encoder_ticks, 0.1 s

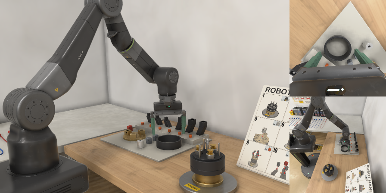R joints 4 50 81 0 48 -49, 591 -106 71, 0 0 -100, -70 71 0, 110. Torso joints 529. Base. Camera -393 -896 466, 72 67 -19, 67 -74 -4
2097,2621,2973,2047,2595,1494,110,529,0,0,2048

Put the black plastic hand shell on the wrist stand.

2097,2628,2974,2047,2587,1495,110,529,0,0,2048
